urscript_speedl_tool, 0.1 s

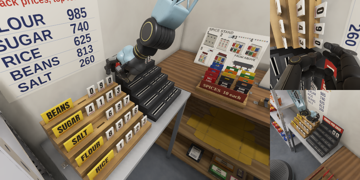R -72 344 563, -51 77 39, -60 -64 48, 3, tips 0 10 162, 30 36 178, 0 36 179, -30 -25 119. Camera 1364, 0 61 80, 100 -1 0

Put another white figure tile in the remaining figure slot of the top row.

speedl(in_tool([0.199, 0.003, 0.020, 0.00, 0.00, 0.00]), a=5)
rq_move(249)
set_thumb([0.000, 0.000, 0.000])
set_index([0.000, 0.000, 0.000])
set_middle([0.000, 0.000, 0.000])
set_ring([0.000, 0.000, 0.000])
